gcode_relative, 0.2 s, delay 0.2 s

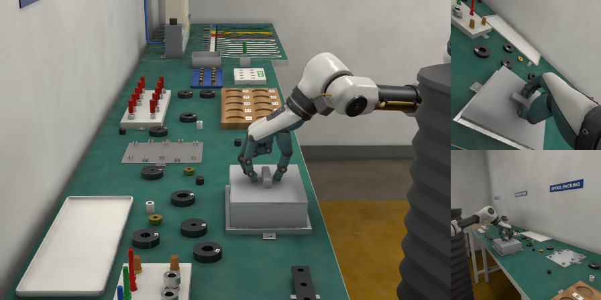R 320 -315 79, 4 -4 -100, 93 -37 5, 30, tips 15 24 124, 24 68 125, 6 69 126, -10 41 60, -22 40 55. Base. Camera 828 706 551, -36 -87 -35, -92 39 0

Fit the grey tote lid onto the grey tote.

G91 G1 X-0.1 Y0.3 Z21.2 A0.0 B0.0 C0.0 S28.7
M100 (ring) 0.0 -1.0 1.1
